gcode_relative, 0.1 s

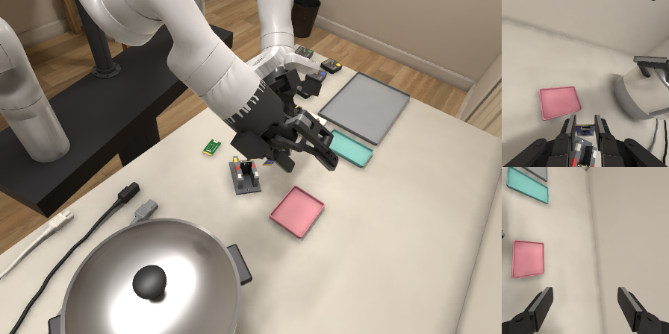R 678 -282 242, 75 17 -64, 66 -21 72, 85. L 605 -169 139, 43 -67 -60, -49 -74 46, 27. Camera 706 -611 603, -21 59 -78, 89 44 10

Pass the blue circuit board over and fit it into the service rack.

T2 G91 G1 X-7.5 Y-3.5 Z0.1 A1.9 B-3.2 C-1.9 S0.0
